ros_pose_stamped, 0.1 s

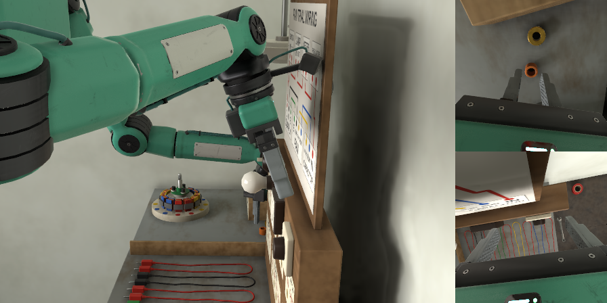R 573 -247 409, 35 0 -94, 0 -100 0, 110. L 595 371 42, -1 0 -100, 91 -41 0, 31. Base. Camera 502 -928 653, -1 96 -30, 100 1 1
right_pose: {position: {x: 0.5731, y: -0.2470, z: 0.4095}, orientation: {x: -0.984, y: 0.000, z: -0.176, w: 0.001}}
right_gripper: {position: 0.1100}
left_pose: {position: {x: 0.5951, y: 0.3714, z: 0.0418}, orientation: {x: 0.838, y: 0.545, z: -0.003, w: 0.000}}
left_gripper: {position: 0.0306}
base: {forward: 0.0000, left: 0.0000, turn_left: 0.000}

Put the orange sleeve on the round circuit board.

right_pose: {position: {x: 0.5734, y: -0.2470, z: 0.4093}, orientation: {x: -0.984, y: 0.000, z: -0.176, w: 0.000}}
left_pose: {position: {x: 0.5952, y: 0.3707, z: 0.0362}, orientation: {x: 0.836, y: 0.548, z: 0.001, w: 0.000}}
